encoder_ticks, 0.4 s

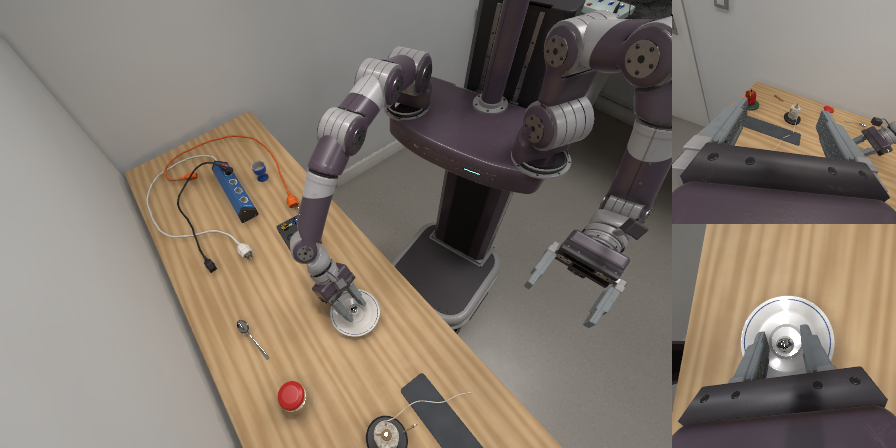R joints -7 69 16 55 50 48 59, 564 5 835, -1 57 -82, 100 2 0, 44. L joints 57 -8 64 112 -63 -75 -166, 401 361 1095, 99 -6 -16, -5 -100 5, 94. Torso joints 746. Base. Camera 803 296 1719, -38 -46 -80, -65 75 -12
1964,2834,2228,2678,2617,2592,2720,44,2698,1953,2774,3321,1331,1193,163,94,746,0,0,2048

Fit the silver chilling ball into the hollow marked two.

1963,2834,2230,2679,2622,2587,2716,44,2698,1954,2774,3321,1331,1193,163,94,746,0,0,2048
